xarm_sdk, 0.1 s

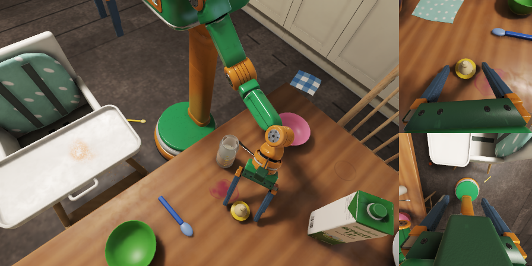R 274 52 287, 0 0 -100, 0 -100 0, 80. L 246 598 24, 61 27 -75, 43 -90 1, 80. Camera 445 625 690, -33 -37 -87, -79 61 4
right.set_servo_cartesian([274.4, 52.4, 286.6, 179.9, 0.1, 0.0])
right.set_gripper_position(850)
left.set_servo_cartesian([246.0, 598.3, 24.2, 178.9, -41.7, 25.9])
left.set_gripper_position(850)

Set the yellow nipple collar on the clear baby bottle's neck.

right.set_servo_cartesian([274.3, 52.3, 286.6, 180.0, 0.0, 0.0])
left.set_servo_cartesian([248.2, 599.1, 18.2, 179.6, -41.7, 25.4])
